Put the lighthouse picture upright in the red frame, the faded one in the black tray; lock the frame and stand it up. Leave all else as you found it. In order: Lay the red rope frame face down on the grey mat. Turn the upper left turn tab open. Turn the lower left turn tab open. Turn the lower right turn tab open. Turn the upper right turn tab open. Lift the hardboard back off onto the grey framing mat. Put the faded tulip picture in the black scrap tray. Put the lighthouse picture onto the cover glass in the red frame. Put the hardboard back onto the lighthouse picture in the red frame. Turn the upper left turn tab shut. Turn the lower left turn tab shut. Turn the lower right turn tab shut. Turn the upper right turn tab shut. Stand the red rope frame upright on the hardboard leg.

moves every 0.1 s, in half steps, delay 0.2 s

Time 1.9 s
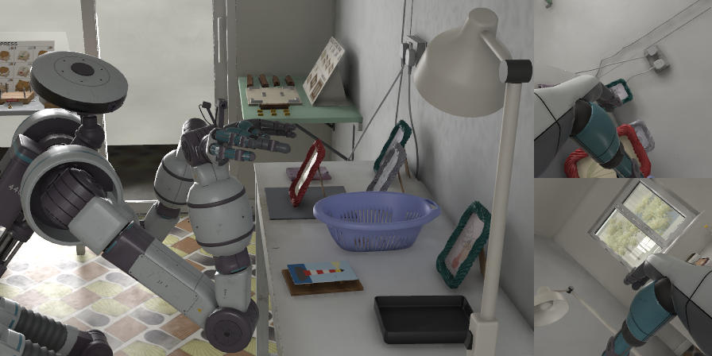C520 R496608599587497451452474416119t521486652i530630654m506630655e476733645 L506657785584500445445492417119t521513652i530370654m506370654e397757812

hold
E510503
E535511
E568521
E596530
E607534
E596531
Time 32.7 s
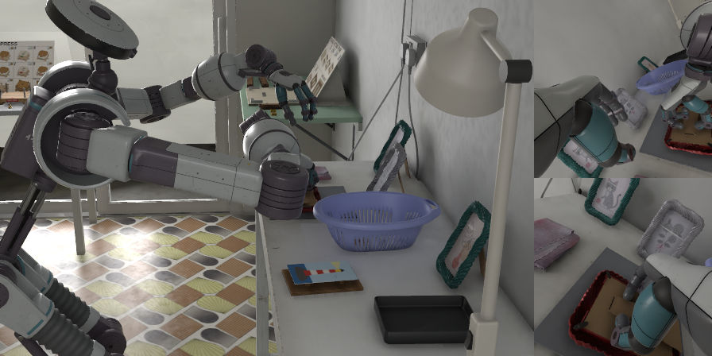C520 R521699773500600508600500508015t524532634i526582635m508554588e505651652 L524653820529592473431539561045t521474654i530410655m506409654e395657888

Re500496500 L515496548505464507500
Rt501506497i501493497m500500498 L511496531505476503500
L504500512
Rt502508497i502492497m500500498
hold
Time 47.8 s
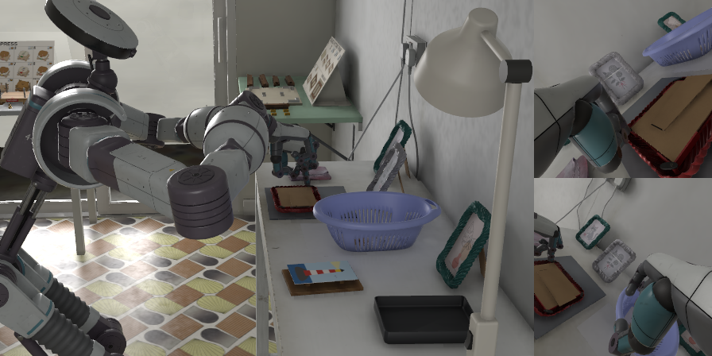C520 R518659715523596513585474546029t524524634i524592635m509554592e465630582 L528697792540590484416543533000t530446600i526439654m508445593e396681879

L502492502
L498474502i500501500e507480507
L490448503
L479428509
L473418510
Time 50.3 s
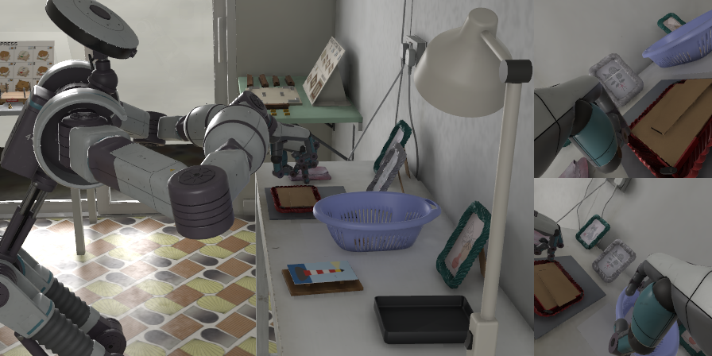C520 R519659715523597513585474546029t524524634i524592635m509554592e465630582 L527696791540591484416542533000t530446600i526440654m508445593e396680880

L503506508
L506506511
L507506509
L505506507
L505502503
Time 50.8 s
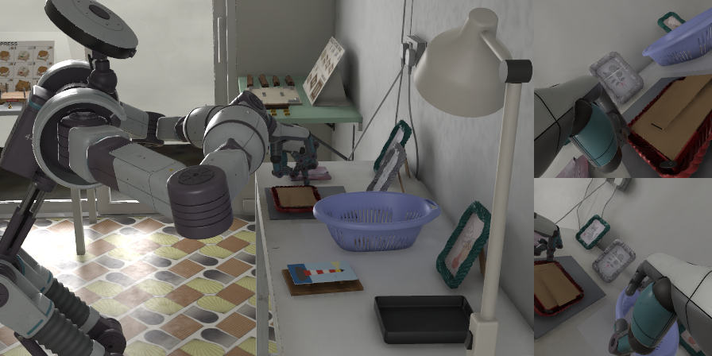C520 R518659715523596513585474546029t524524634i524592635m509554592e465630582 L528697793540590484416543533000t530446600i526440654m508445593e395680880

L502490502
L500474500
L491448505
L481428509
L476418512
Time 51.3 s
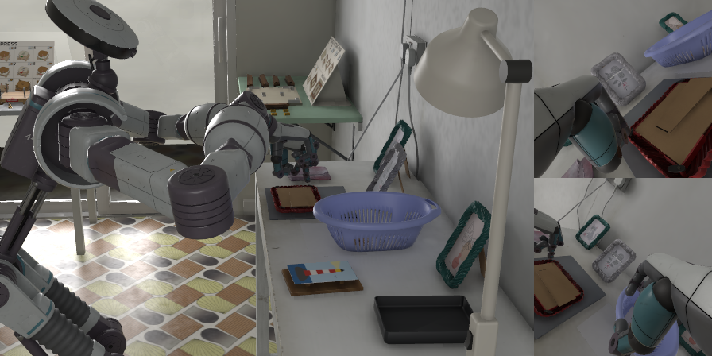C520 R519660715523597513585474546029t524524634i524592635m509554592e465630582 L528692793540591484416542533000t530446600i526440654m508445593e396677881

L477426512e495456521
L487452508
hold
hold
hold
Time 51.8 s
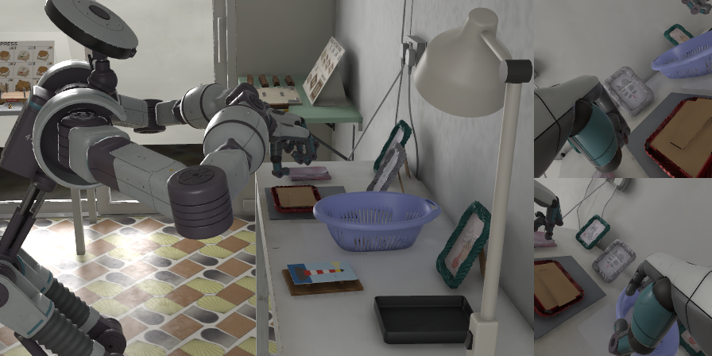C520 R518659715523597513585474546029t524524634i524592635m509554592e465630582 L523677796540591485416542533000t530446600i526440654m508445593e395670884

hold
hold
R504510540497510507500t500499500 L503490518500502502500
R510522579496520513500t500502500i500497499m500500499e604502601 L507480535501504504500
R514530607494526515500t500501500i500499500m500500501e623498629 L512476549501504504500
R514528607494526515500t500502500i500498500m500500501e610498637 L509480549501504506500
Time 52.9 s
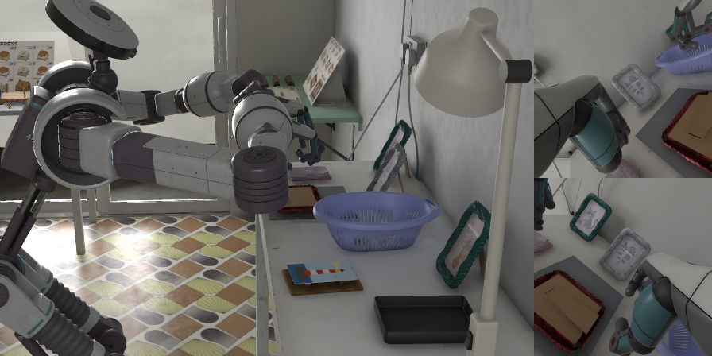C520 R522668745508600504597492521026t524526634i525591635m509554593e499631627 L526669809535593485415538538000t530446600i526440654m508445593e393660888

R506560580497516509500e530524605 L509476543503506504500
R501576561499510504500e518530576 L506474542503504506500
R497578545e509536549 L506476538503504504500
R495554523 L504484524500502502500
R497522509
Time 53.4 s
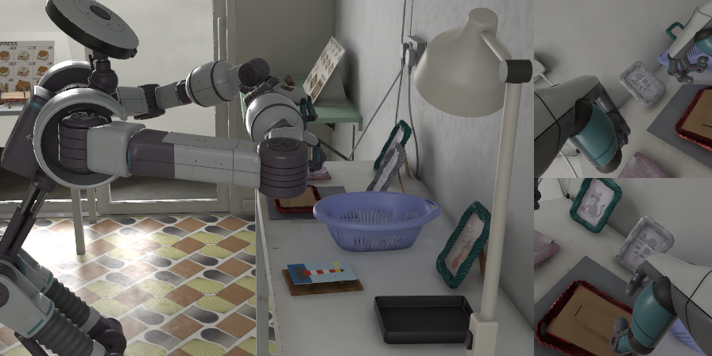C520 R523683766499600500600501507026t524526634i525591636m509554593e506638650 L528664820530594485416534542000t530446600i526440654m508445593e393656889

hold
R500500498
L500500500
hold
L502500502
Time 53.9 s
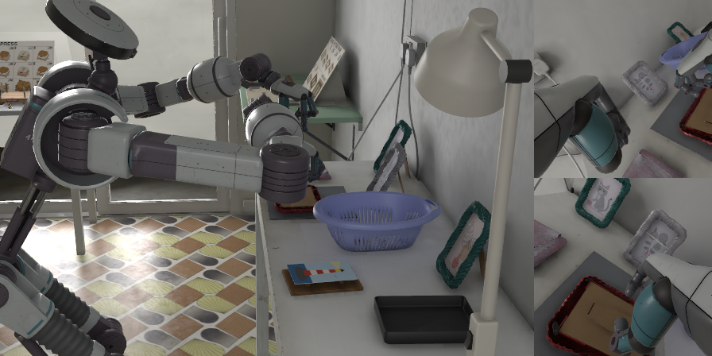C520 R523687768500600500600500507026t524526634i525591636m509554593e506640651 L528662822530594485416533542000t530446600i526440654m508445593e393656889

R502500502 L502500502
L502500500
R500500500
hold
hold
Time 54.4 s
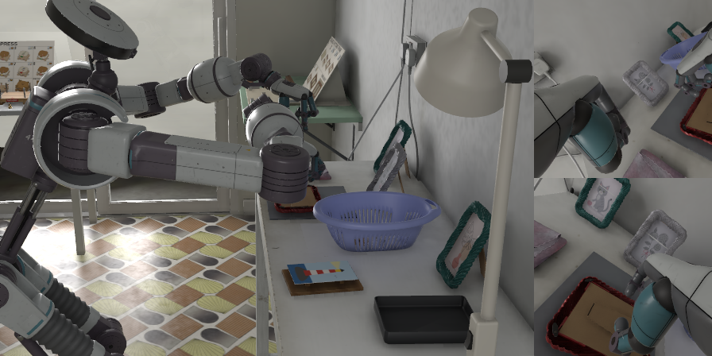C520 R523687768500600500600500507026t524526634i525591636m509554593e506640651 L528662823530594485416533542000t530446600i526440654m508445593e393656889

R490524514
R480546527
R482554525
R492540513
R498528500e498508502 L500500500
R500518498
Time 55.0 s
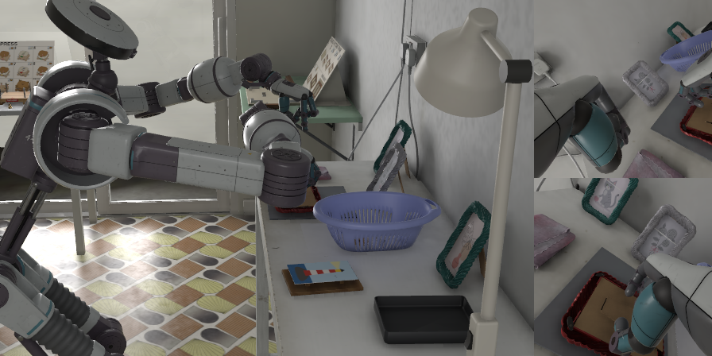C520 R520696772500600500600500507026t524526634i525591636m509554593e506646655 L528663823530594485416533542000t530446600i526440654m508445593e393656889

hold
R500506500
hold
hold
Rt500502499i500499500
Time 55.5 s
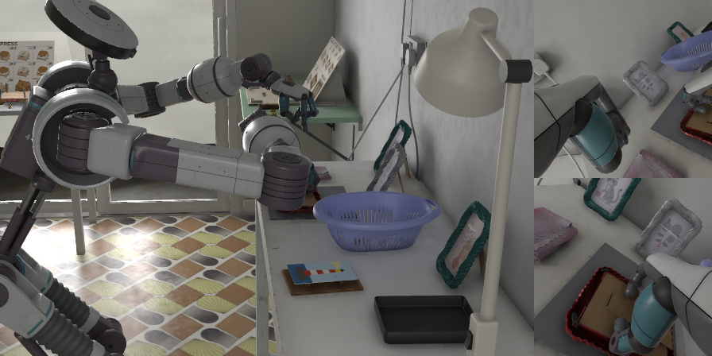C520 R520698772500600500600500507026t524526634i525590635m509554593e506646655 L528662823530594485416533542000t530446600i526440654m508445593e393656889

Rt500505500i500495501
Rt500508500i501492501
Rt500510500i501489501
Rt500508500i501489500
Rt500499499i500497499m500500499
Rt501506496i502492496m500500497
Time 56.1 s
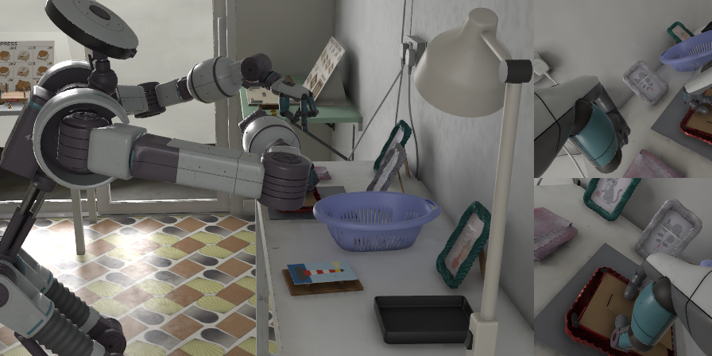C520 R520698772501600501600499507017t524532635i525584636m509554593e506646655 L528662823530594485416533542000t530446600i526440654m508445593e393656889

Rt502512494i503486493m500499496
Rt502515494i503485493m500500496
Rt501517494i502483493m500500496
Rm500500496
Rt501517493m500500496
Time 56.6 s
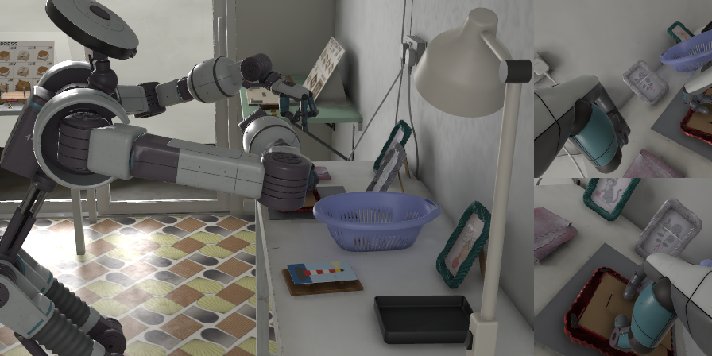C520 R521698772500600501600500507017t525531634i526583635m509554589e506646655 L528662823530594485416533542000t530446600i526440654m508445593e393656889

Ri503482493m500500496
hold
R498500498m500500496
R498496498
R498486498
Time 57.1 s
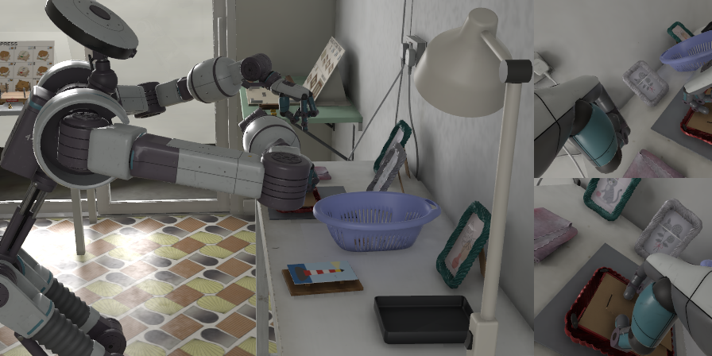C520 R521698772500600501600500507017t524531634i525583635m509554583e506646655 L528662823530594485416533542000t530446600i526440654m508445593e393656889

R500474498m500501498
R501460496
R501450492
R502438484e502460486
R503430477
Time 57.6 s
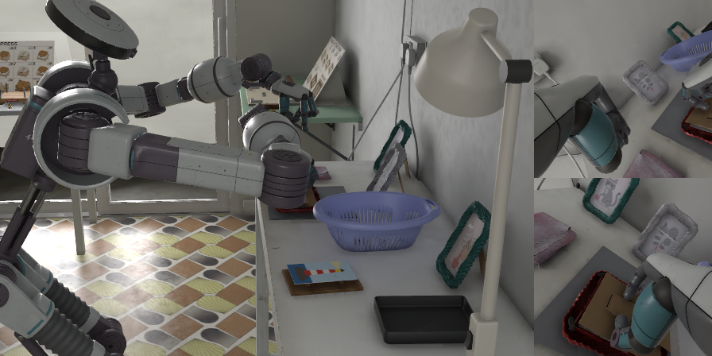C520 R520692771500600500600500507018t524531634i525583636m509555579e507643654 L528662823530594485416533542000t530446600i526440654m508445593e393656889

R505420465
R506418459
R517412467e495452470
R533418481e496452488
R565446486498500500500e496466488
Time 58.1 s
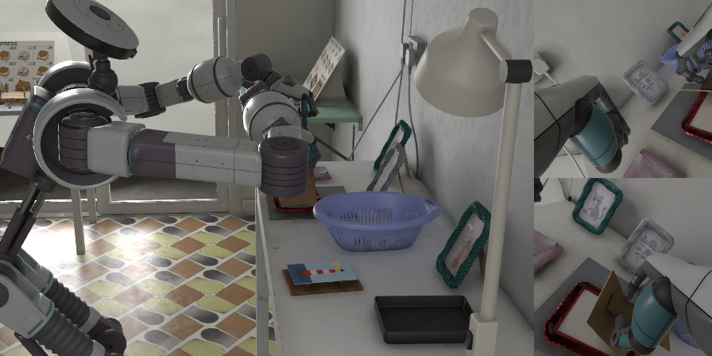C520 R521673763500600501600500507018t524531634i525583636m509555579e506632647 L528662823530594485416534542000t530446600i526440654m508445593e393656889

R593482484e495490483
R608508479e495506483
R610510479e496508486
R602518480e496510486
R587534485e499518496
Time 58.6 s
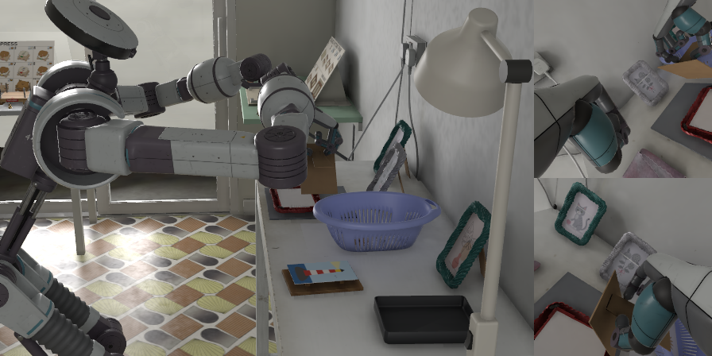C520 R541664759499600500600501508018t524531634i525583636m509555579e505628643 L528662823530594485416533542000t530446600i526440654m508445593e393656889

R554554508e504528512
R519572533e506538527
R498574555e509536543
R494570564e510532553
R491570558e508536551
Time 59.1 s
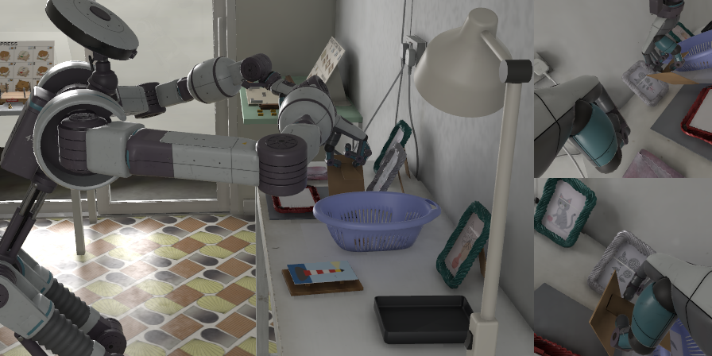C520 R556676760499600500600501507018t524531634i525583636m509555579e506635648 L528662823530594485416533542000t530446600i526440654m508445593e393656889

R493572548e504538542
R497568533e502532528
R497566523e501530520
R498552512
R497542509
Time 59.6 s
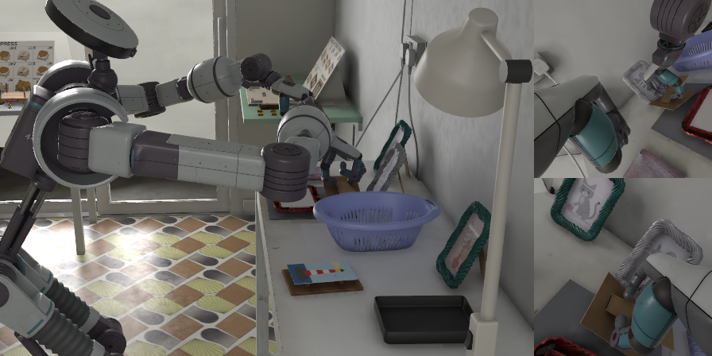C520 R555694773500600500600500507018t524531634i525583636m509555579e507643658 L528663823530594485416533542000t530446600i526440654m508445593e393656889

R498530502
R500522500
R500512500
hold
hold
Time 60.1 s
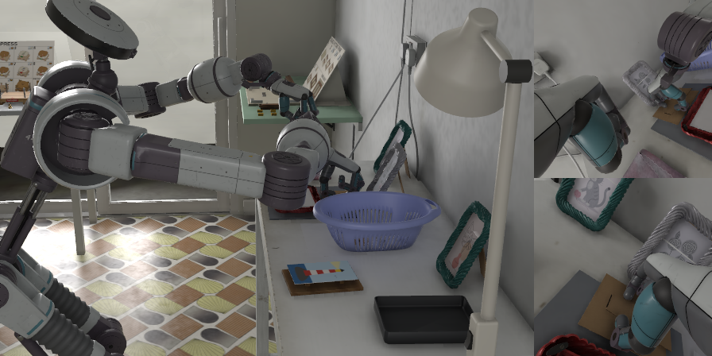C520 R555702774500600500600500507018t524531634i525583636m509555579e507647659 L528662823530594485416533542000t530446600i526440654m508445593e393656889

hold
Rt501509497i502491496
Rt500501500i500499500
Rt500499500i500501500
hold
Rt500498500i500502501
Rt500497500i499503501
Rt500493502i499508501m500500501
Rt500491501i498512500m500499507
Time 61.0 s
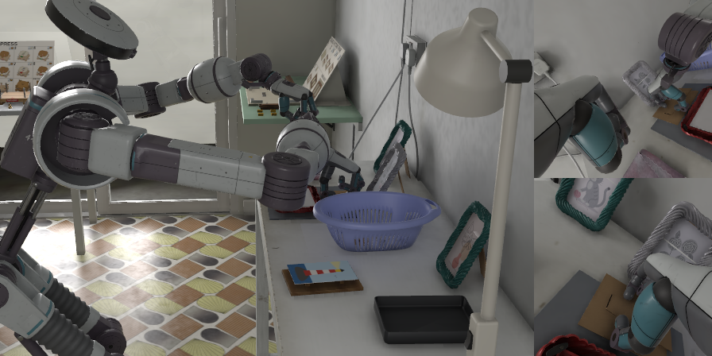C520 R555702774500600500600500507019t524529634i526583635m509555579e507647659 L528662823530594485416533542000t530446600i526440654m508445593e393656889

Rt500491501i499512500m500500507
Ri499509500m500500508
Rm500500507
Rm500500506
Ri500501501
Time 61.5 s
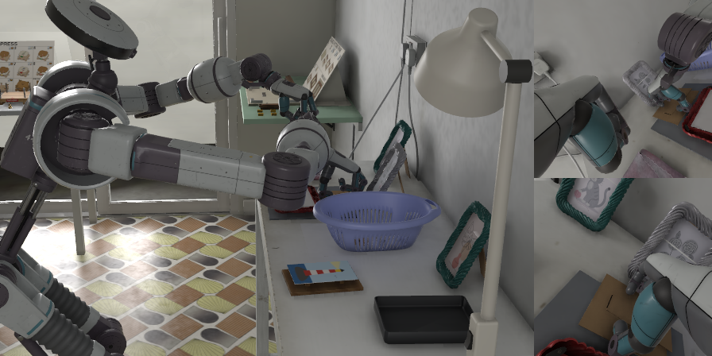C520 R555702775500600500600500507033t524522634i524596634m509555588e507647659 L528662823530594485416533542000t530446600i526440654m508445593e393656889

Ri500499501m500500502
R500502498i500498501
R500496498t500499501i500498501
R500472500500500500500i500497500
R500434500t499501501e504464499
R479420493t500503499i500498500e502458490
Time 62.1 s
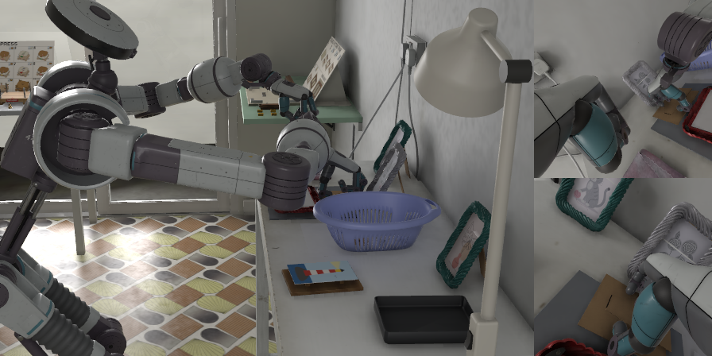C520 R555701774500600500600500507034t524520635i524595636m509554593e507647659 L528663823530594485416533542000t530446600i526440654m508445593e393656889

R440438479t500504498e500466474
R408464467i500499500e496482460
R400468465e494488462
R400466465e494490471
R400472467e494488477
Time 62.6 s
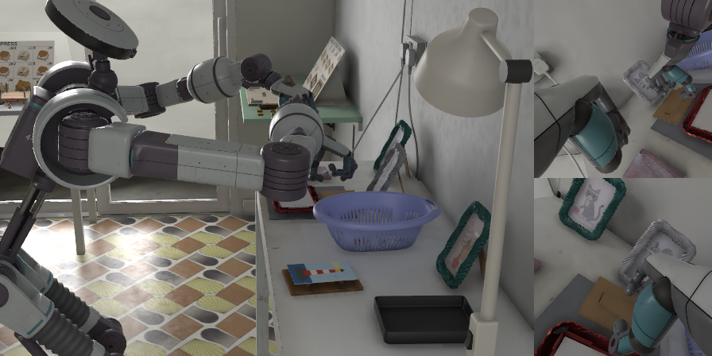C520 R542686770501600501600499507029t524524634i524592635m509554593e506639651 L528663823530594485416533542000t530446600i526440654m508445593e393656889

R421478474
R459488486
hold
hold
R500502502498500502500
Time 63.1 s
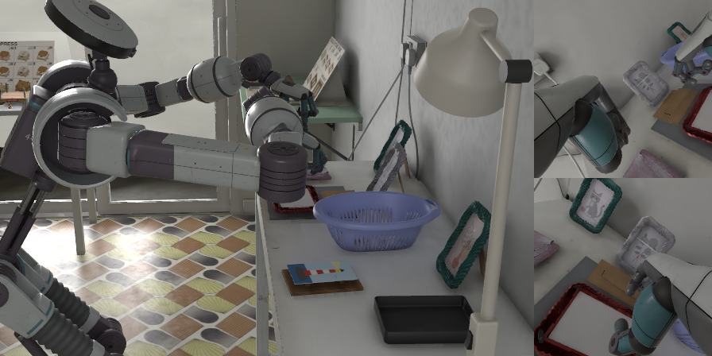C520 R524680764502600501600498507028t524524633i524592635m509554593e505638647 L528662823530594485416534542000t530446600i526440654m508445593e393656889

Rt500499501i500501502m500500501
Rt501494509i500509511m499501514
Rt502481518i503523519m498518542
Rt502471517i504531514m499545555
Rt498471509i506524505m501570542
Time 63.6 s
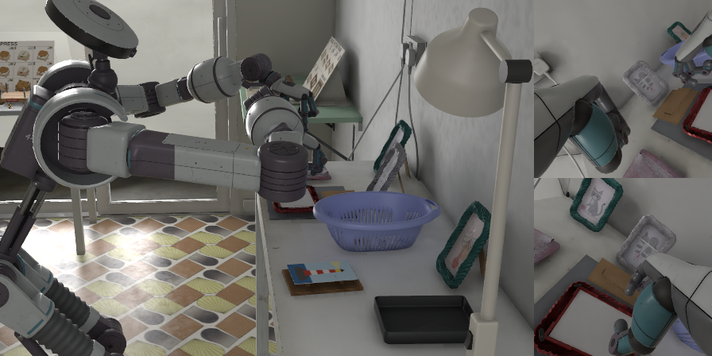C520 R524681764500600500600500507036t525520640i524599644m508554603e506638647 L528662823530594485416533542000t530446600i526440654m508445593e393656889

Ri507511500m502548519
Rt496493499i505504499m502528501
Rt498496499i503501500m501513499
hold
R500502500t499506501i500495501m500495500
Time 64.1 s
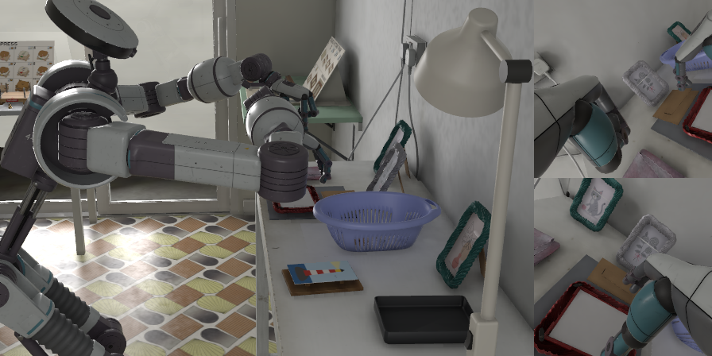C520 R524681764500600500600500507116t523488652i533629654m509621655e506638647 L528663823530594485416533542000t530446600i526440654m508445593e393656889

R496510503t500511501i500491501m500488500
R491518505t500513501i500489500m500488500
R489522508500498500500t500511500i500490500m500491500
R489520508t500505500i500496500
R489520508500498500500t500504500i500495500m500496500
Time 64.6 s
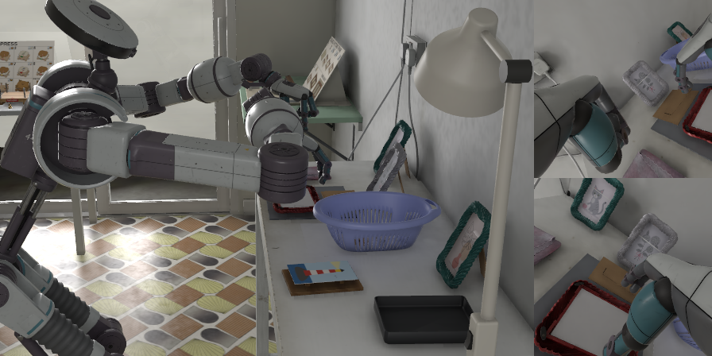C520 R523683764500600500600500507098t522499653i533618655m509617654e506639648 L528663823530594485416533542000t530446600i526440654m508445593e393656889

R489520508t500504500i500498500m500499500
R489522508500498500500t500511501i500495501m500496500
R491522507t499500500i500498500m500499500e501508506
R494526503t500497500e500508500
R498530500e498514500
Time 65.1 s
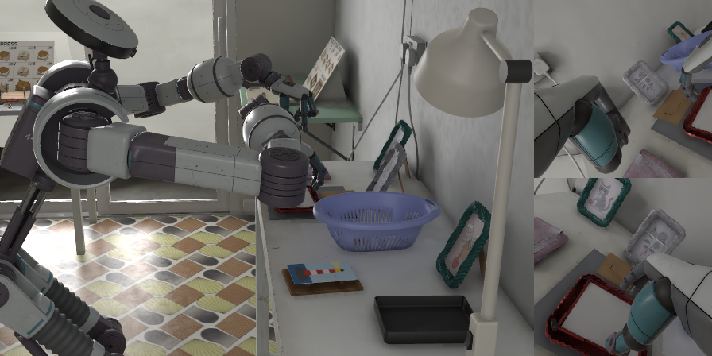C520 R520688766500600500600500509085t522507654i533612655m509612654e506642650 L528663823530594485416533542000t530446600i526440654m508445593e393656889

R500528500e498516498
R500520500e498512500
R500510500e500502498
hold
hold
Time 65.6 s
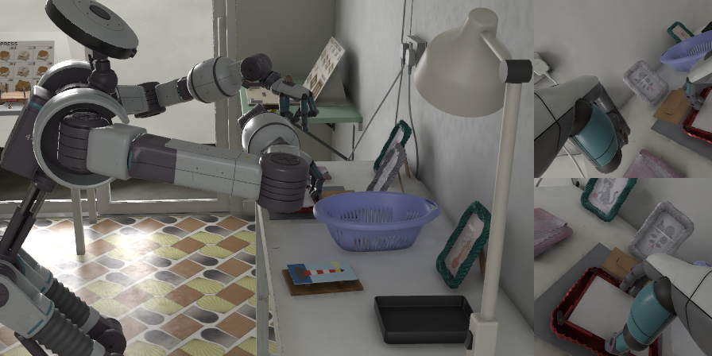C520 R520695767500600500600500509086t522505654i533611655m509611654e505645650 L528663823530594485416533542000t530446600i526440654m508445593e393656889

hold
Rt500501500i500498500m500498500
Rt500504500i500494500m500494500
Rt500508500i500491500m500491500
Rt500511500i500489500m500489500
Rt500510500i500495500m501500500
Rt500499500i501500500m500499500
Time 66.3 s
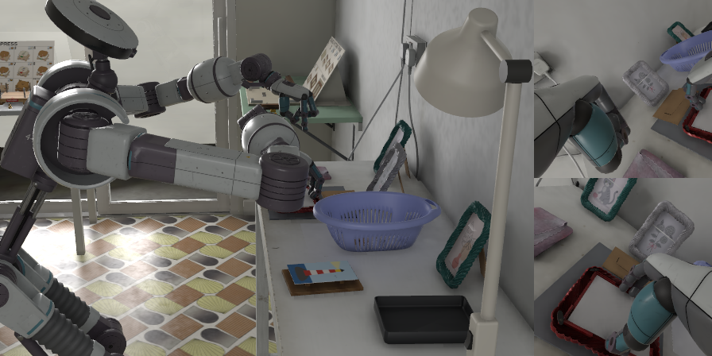C520 R520695767501600500600499509077t522509653i533605655m509608654e505645650 L528662823530594485416533542000t530446600i526440654m508445593e393656889

Rt500503500i500498500m500498500
Rt500506500i500496500m500496500
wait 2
R500500500
R500498500
R498498500
R498496500
R500494500
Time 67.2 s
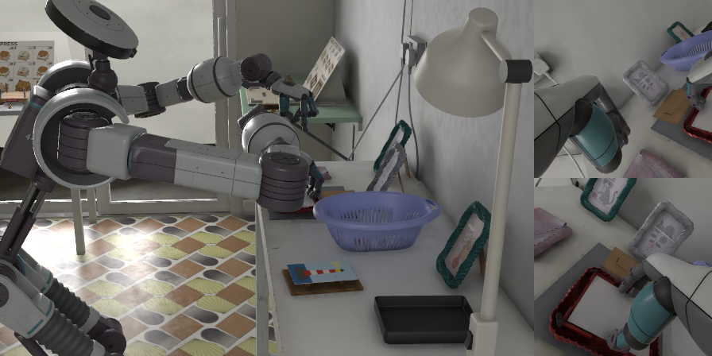C520 R520694767500600500600500509073t521512654i534604655m509607655e505645650 L528663823530594485416533542000t530446600i526440654m508445593e393656889

R500490500
R500486500
R500480500
R502470500
R500462500
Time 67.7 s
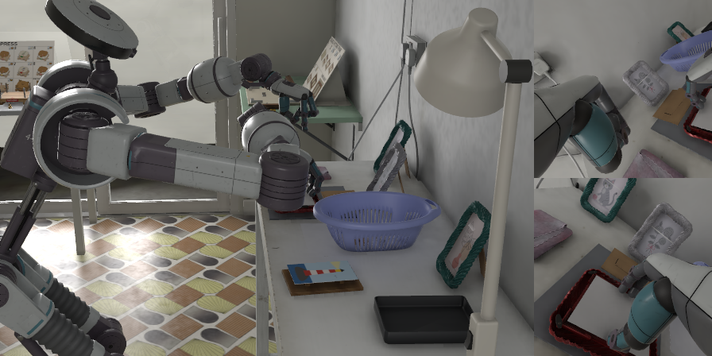C520 R520692767500600500600500509073t521511654i534603655m509607655e506643650 L528662823530594485416533542000t530446600i526440654m508445593e393656889

R500472500
hold
hold
hold
R508458485498496500500e499470480
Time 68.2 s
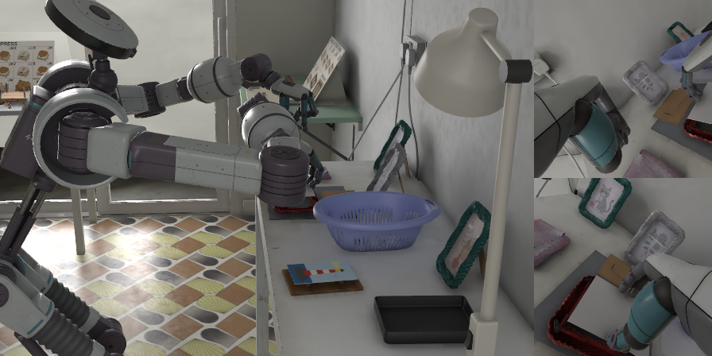C520 R520686767500600500600500509073t521511654i534603655m509607655e506641650 L528662823530594485416533542000t530446600i526440654m508445593e393656889

R515416465498492498500e495448464
R523394452498488498500e490440445
R525408441496486499500e484450438
R534426428496482499500e475462419
R538448415493478497500e466472408
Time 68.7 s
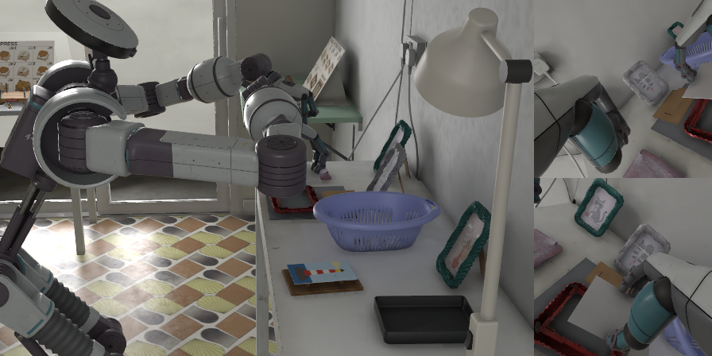C520 R523668758501600498599499517073t521511654i534603655m509607655e504630640 L528662823530594485416534542000t530446600i526440654m508445593e393656889

R542470403493476497500e456486395
R543484398493476497500e449494390
R545498396493474497500
R547498396493474497500
R547500396493474497500
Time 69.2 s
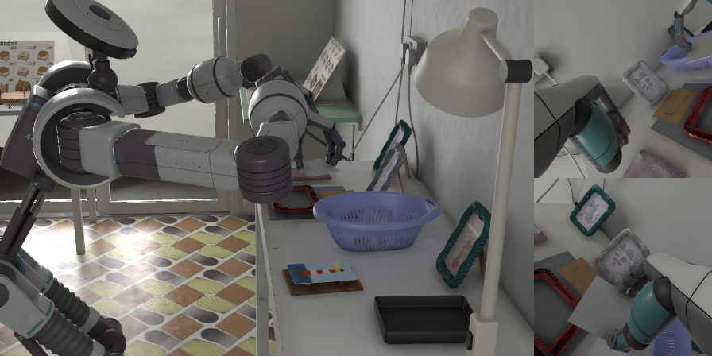C520 R534660733505600492592498538073t521511654i534603655m509607655e493627614 L528663822530594485416534542000t530446600i526440654m508445593e393656889

R545502396493476497500e436504415
R543502396493476497500e435502419
R543500396493474497500e437500429
R545500396493474497500e440500438
R545498396493476495500
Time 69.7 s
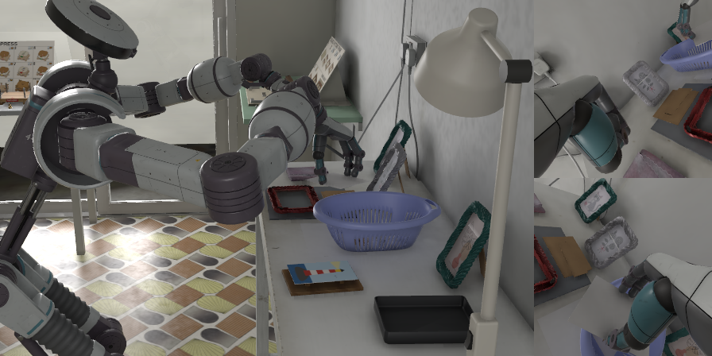C520 R546661706510599488581499559073t521511654i534603655m509607655e476629593 L528663823530594485416533542000t530446600i526440654m508445593e393656889

R543502396493476495500
R545502396493474497500
R545502396491474497500
R545500396491476497500
R545502396491476497500e468496477
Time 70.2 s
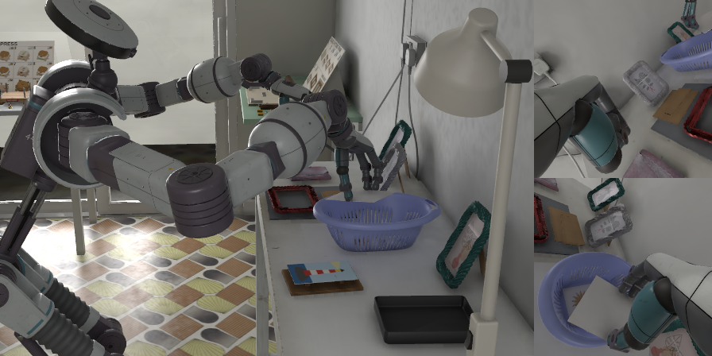C520 R557660679517597485565500576073t521511654i534603655m509607655e463629580 L528662823530594485416534542000t530446600i526440654m508445593e393656889

R545506396493476497500e470496478
R543508396493476495500e475500484
R543514396491476495500e484502488
R545516398491474495500
R543526398491474497500
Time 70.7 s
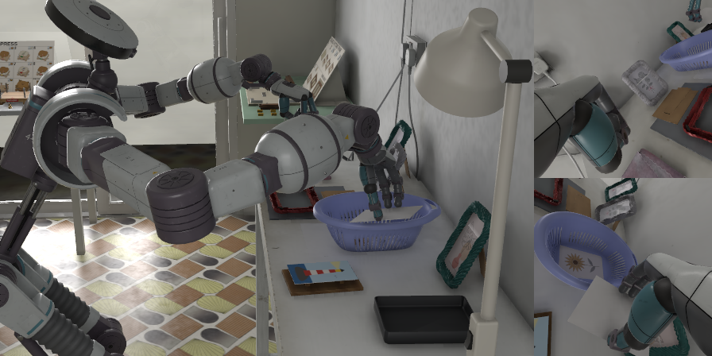C520 R569661652524596484547503588073t521511654i534603655m509607655e456629575 L528662823530594485416534542000t530446600i526440654m508445593e393656889

R543524398491476497500
R541532399491476497500
R541532399491476497500
R541530399491476497500e516502512
R543524398491476495500
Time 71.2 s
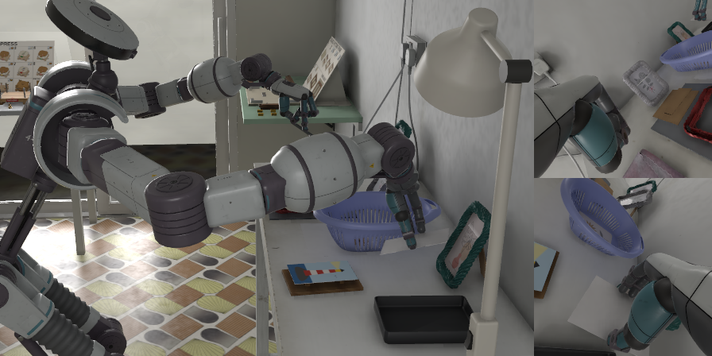C520 R580669626531594484525508596073t521511654i534603655m509607655e456632576 L528662823530594485416533542000t530446600i526440654m508445593e393656889

R543518398491476495500
R543516396490476498500
R542508403490476498500
R527504439
R509500478496496499500
